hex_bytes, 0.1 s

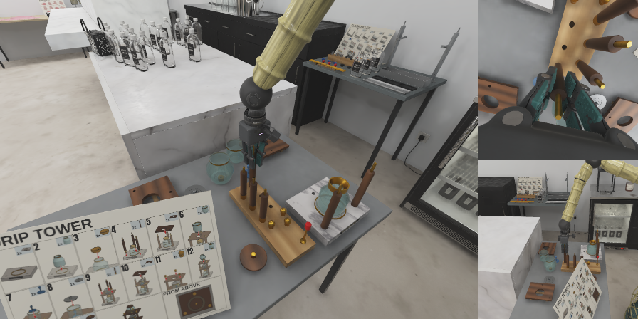R 44 468 565, 0 100 1, -84 1 -55, 18. Camera 1382, 0 64 77, 100 0 0

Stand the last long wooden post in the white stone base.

7FE7FF79A800800800FFD
